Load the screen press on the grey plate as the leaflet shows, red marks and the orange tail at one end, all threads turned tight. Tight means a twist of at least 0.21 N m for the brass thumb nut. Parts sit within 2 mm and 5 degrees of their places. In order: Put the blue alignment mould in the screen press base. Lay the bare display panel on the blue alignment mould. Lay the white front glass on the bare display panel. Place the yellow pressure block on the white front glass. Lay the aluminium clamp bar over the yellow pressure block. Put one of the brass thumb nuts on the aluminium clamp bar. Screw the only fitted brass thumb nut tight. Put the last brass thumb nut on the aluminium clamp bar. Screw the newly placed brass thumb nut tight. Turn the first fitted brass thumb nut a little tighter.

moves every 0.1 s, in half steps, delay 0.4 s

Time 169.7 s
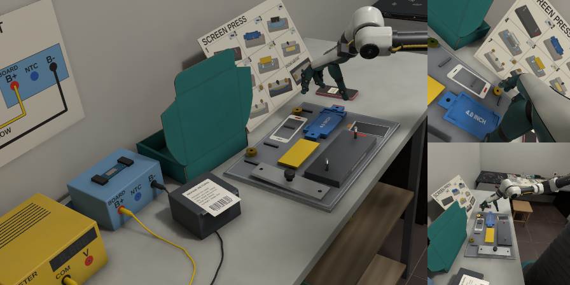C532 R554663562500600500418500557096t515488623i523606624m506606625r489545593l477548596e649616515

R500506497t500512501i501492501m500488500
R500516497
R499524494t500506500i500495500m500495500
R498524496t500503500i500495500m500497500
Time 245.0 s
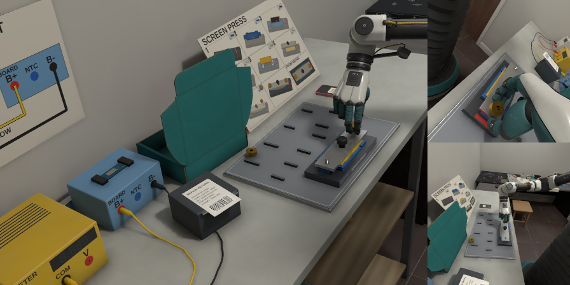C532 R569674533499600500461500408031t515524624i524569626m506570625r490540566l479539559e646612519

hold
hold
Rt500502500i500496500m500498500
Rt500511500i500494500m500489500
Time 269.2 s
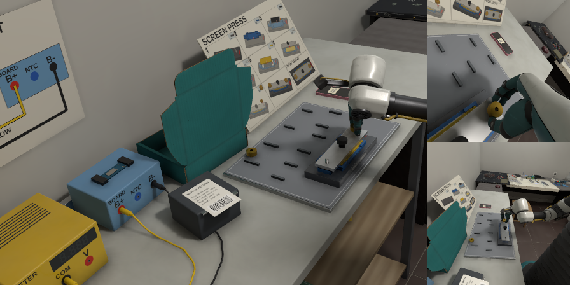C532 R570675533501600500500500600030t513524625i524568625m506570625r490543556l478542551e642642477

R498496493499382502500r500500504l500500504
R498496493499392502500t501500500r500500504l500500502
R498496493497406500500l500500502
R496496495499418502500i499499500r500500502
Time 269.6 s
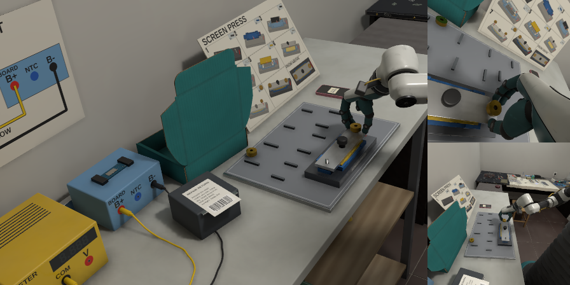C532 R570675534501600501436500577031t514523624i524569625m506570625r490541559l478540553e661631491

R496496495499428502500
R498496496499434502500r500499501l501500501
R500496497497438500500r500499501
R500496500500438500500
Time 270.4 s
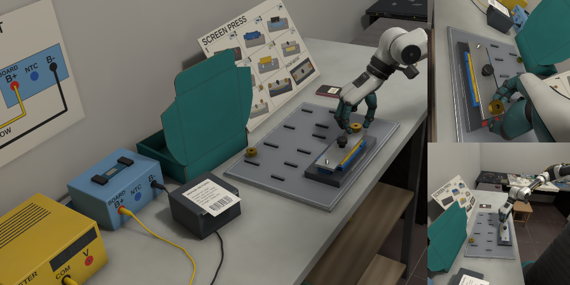C532 R570675534501600501405501469032t515523624i523571626m506570625r490540565l479540559e663594525

R500496497500410500500
R500496497500400500500
R498498499501396498500
R497498498500414497500i500501500
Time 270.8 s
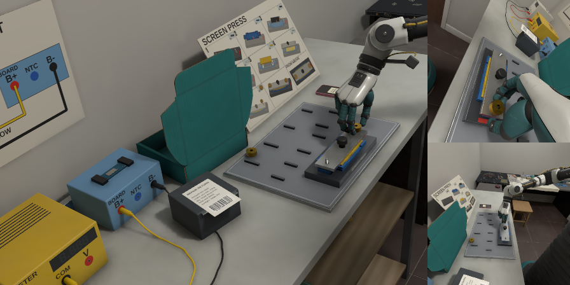C532 R570675534500600500425500434032t515523624i523570625m506570625r490540566l479539559e657601523

R498496496500450497500
hold
R504496501504498498500
hold
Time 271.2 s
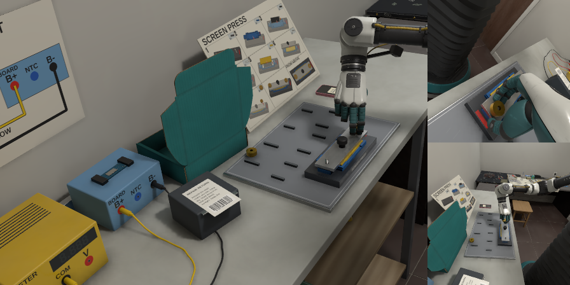C532 R569675533499600500483499401031t515523624i523569625m506570625r490540566l479539559e639616517

hold
Rt500504500i500498500m500496500r500500501
R500498497t500511500i500490500m500489500
hold
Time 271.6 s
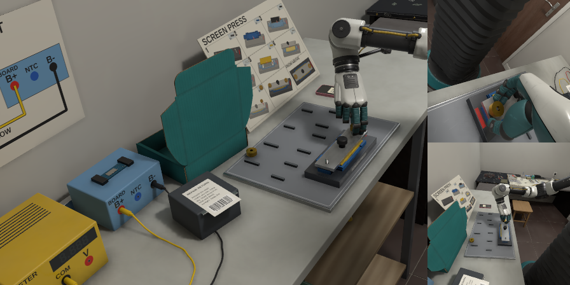C532 R569675533500600500497500400031t515523624i523570625m506570625r490540566l479539559e631620514

Rt500499500i500502500m500500499
Rt501504498i499502499m500499498r500500498l500501499
Rt501510496i499500499m500497497r500500497l501500497
R501498498500504500500t502512497i499496499m500494498l501501497
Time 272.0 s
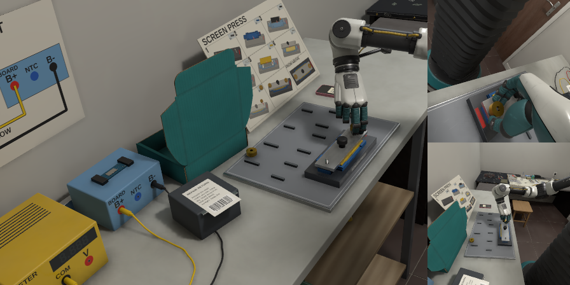C532 R569675533500600500496500400022t515529624i524566625m506566626r490540566l479539559e631620514

R501498498500538500500t501511497i500494499m500491497r500500497
R503498500500576500500r500500497l501500498
R504496498500598500500r500500497l500500498
R504496498502600501500r500500497l500500498
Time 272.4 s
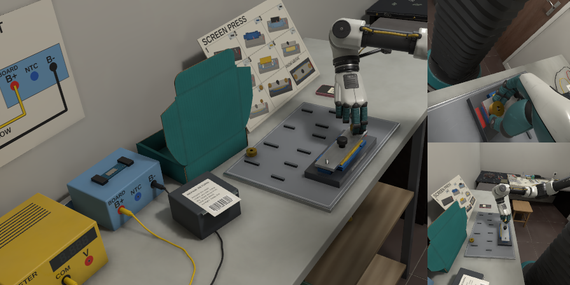C532 R569675533500600500496500400022t515530623i523567625m506567625r490540564l479539557e631620514

R503496500502596501500r500500497l500500498
R503498500499584502500
R503498500499574502500r500501498l500501498
R503498500502568501500
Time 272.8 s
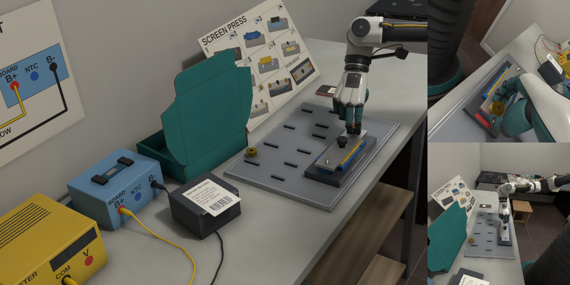C532 R569675533501600500449501414021t514530623i524566625m507567625r490540561l479540555e645614518

R501498498502564501500
R501496498500560500500i498493498r499501499l500501499
R501496498500560500500
R501498498500560500500
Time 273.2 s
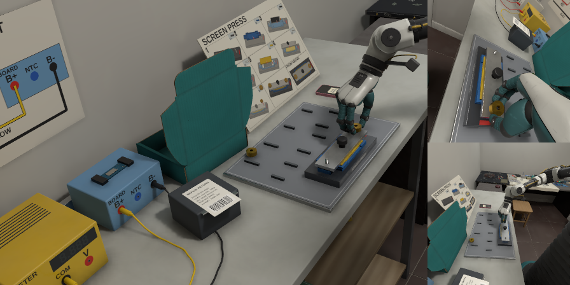C532 R570675533501600500411500454021t515531623i524567625m507567625r490540558l479540553e660598524

R500496497502566501500r500501499
R501496498502574501500
R501496498503582500500
R500496500501592498500
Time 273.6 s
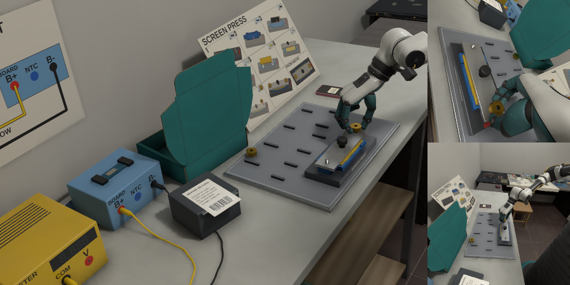C532 R570675533501600500400501494021t515531623i524567625m507567625r490541557l478541552e666595523

R500496500501604498500
R500496500503614500500
R498496499503618500500m499495498r500501499
R497498498501620498500t500511497m499497499
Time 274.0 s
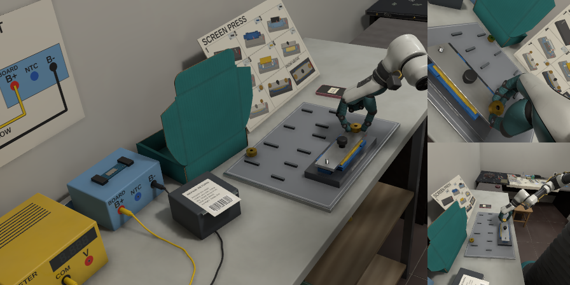C532 R570675533500600500410500543021t516531623i524567625m507567625r490542556l478541551e670608512

R497498498500620497500
R496498499500620497500
R497498500501618498500
R497496500501590498500
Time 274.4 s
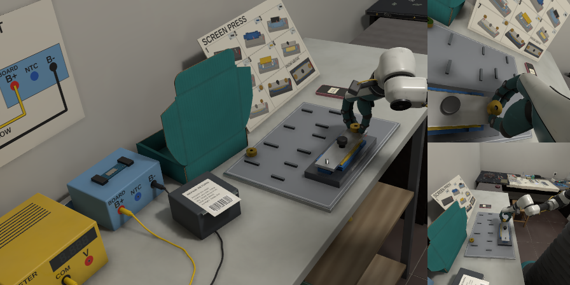C532 R570675533499600500475500597020t515530624i523566625m506563624r490543556l478541551e652639482

R499496502501546498500
hold
Rt505512497
hold
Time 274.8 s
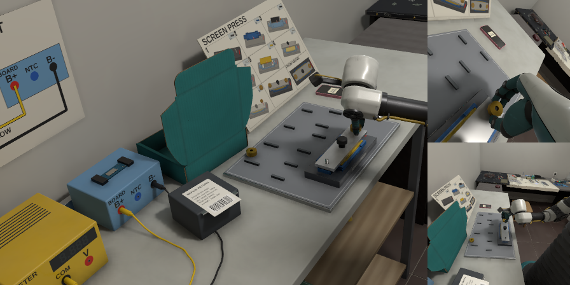C532 R569675532499600500544500590020t513529624i523565625m506563624r490543556l478541551e632643475

Rt503509498i500497499m500498500
Rt500503499i500499500m500499500
Rt499499500i500501500m500502500
Rt499497500i500503500m500504500
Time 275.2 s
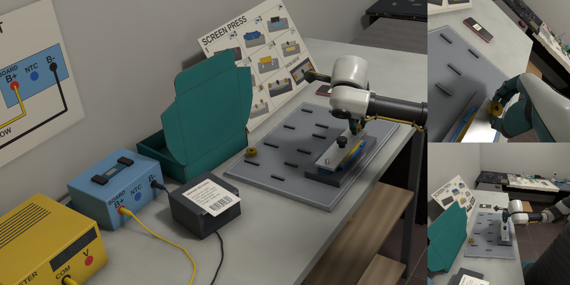C532 R569675533500600500554500584020t514529624i523565624m506563624r490543556l478541551e626643475

Rt500494500i500506500m500507500r500500501
Rt501494500r500499502l500499504
R500498497t502495500m500505500r500498506l500499503
Rt502498501i500501501m501503501r500499504l501498506
R500496497500498500500r500497504l501499504
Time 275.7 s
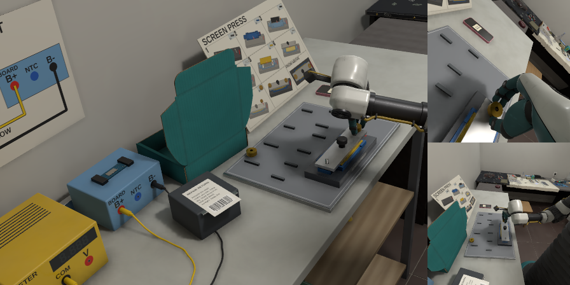C532 R569675533500600500554500584024t512526624i523566625m506565624r490543556l478541551e626643475

R500492497500490500500t501501500r500498503l501499504
R500486497500476500500r500499503l500500502
R501472498500454500500r500500502l500500502
R498458499500442500500i500501500r500500502
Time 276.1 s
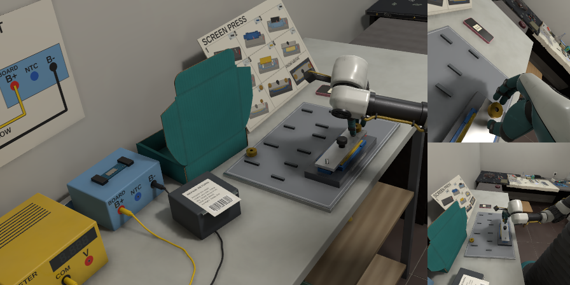C532 R569675533500600500553500585036t514521624i524572625m506572625r490541561l478540555e626643475

R491442499500448500500r500500502
R470438498500460500500r500501501
R430452498500466500500r500501501
R392476498500468500500
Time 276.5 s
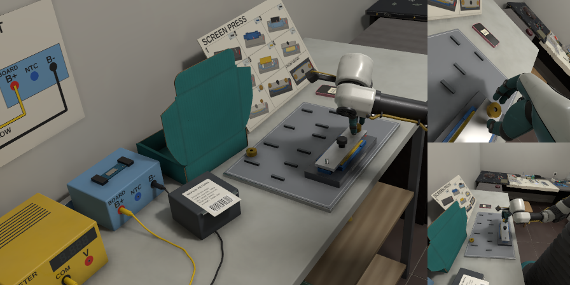C532 R569673533500600500539500592035t515522624i524572626m507573625r490539564l479539559e630643475

R368490498500466500500
R360496499502466501500
R358498498502464501500
R358498498502464501500
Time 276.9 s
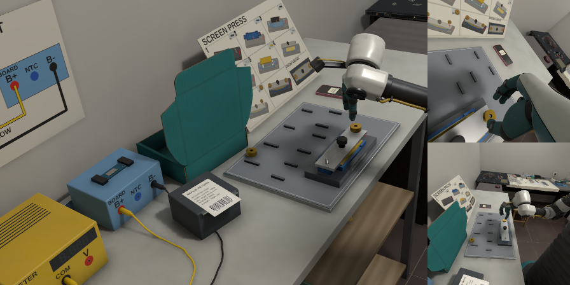C532 R564662533500600500509500600036t515522624i524573626m507573625r490540566l479539560e630642478

R364496497502464501500
R366500497502464501500
R378508498500468503500
R400522498500474503500
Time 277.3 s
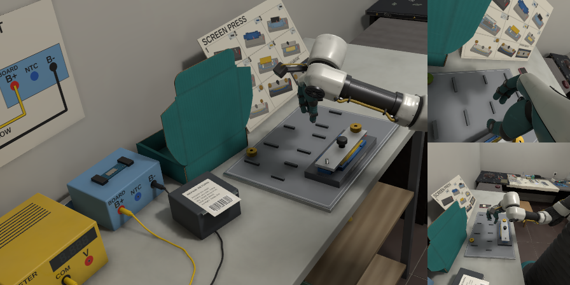C532 R536662533501600500485500599036t515522624i524573626m507573625r490540566l479539560e608639473

R438548497500484503500
R474568496
R498570496500498500500
R503552500
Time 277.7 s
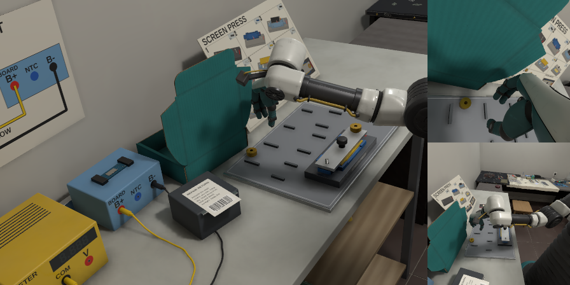C532 R510662533501600500462500592036t515522624i524573626m507573625r490540566l479539560e589630473

R503526500
hold
R502498497
hold
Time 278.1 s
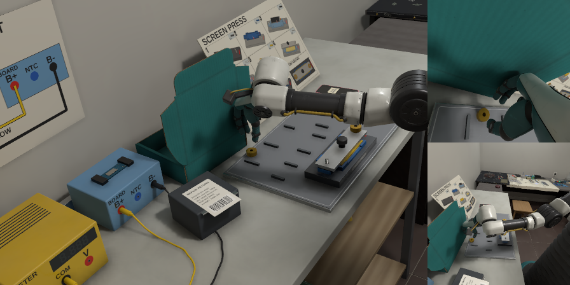C532 R501674533501600500455500589036t515522624i524573626m507572625r490540566l479539560e584627473

hold
hold
hold
hold
hold
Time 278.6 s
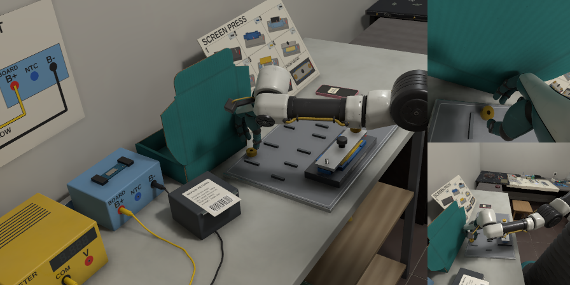C532 R502677533501600500455500589036t515522624i524573626m507572625r490540566l479539560e584627473

R502506497500500503500
R502518494
R503530492
R500528493
R501522496
R500512497
hold
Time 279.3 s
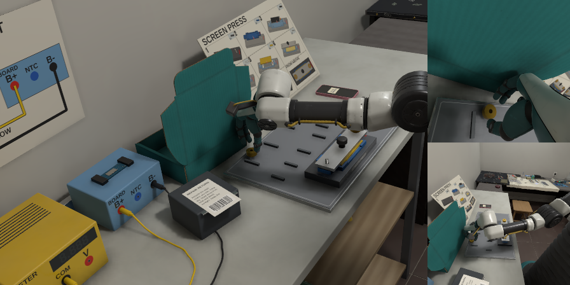C532 R502680533500600500455500589036t515522624i524573626m507572625r490540566l479539560e584627473

hold
hold
Rt500512500i500487500m500488500
hold
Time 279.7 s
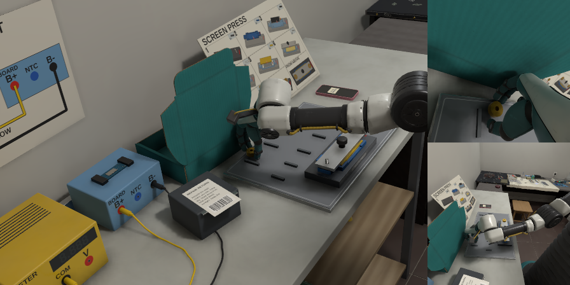C532 R502685532500600500455500589036t515522624i524573626m507572625r490540566l479539560e584627472

Rt500508500i500494500m500492500
Rt501503498i499499498m500500498r500500499l500500499
Rt501510497i499497498m499498498r500500497l500500497
Rt502514496i499494498m499496497l501500497
R501494498t501512496r500500497
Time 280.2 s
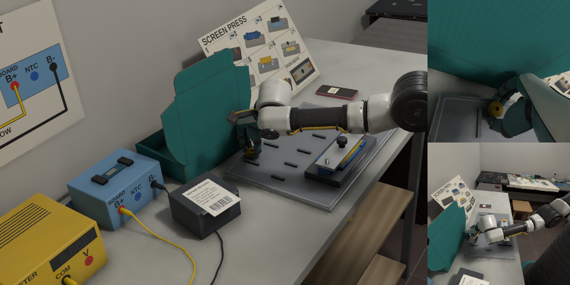C532 R502685532500600500455500589022t515528625i524565626m507565626r490540566l479539560e584627472

R502490497t501513497i499491498m500493498r500500497l501501498
R508484493l501500498
R512478487t501512497r500500497l500500498
R517462483500490500500t501513496r500500497l500500498
